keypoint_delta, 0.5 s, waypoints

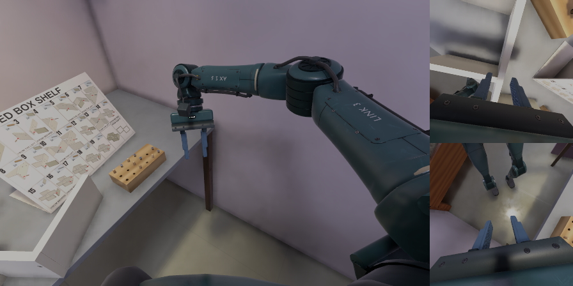R -54 405 406, 8 89 -45, -98 -1 -18, 40. L -549 403 152, -4 100 1, 1 -1 100, 40. Base. Head -22 42. Camera 578, 0 67 74, 100 0 0

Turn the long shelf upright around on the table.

L498541505505501496505500496 B500500500
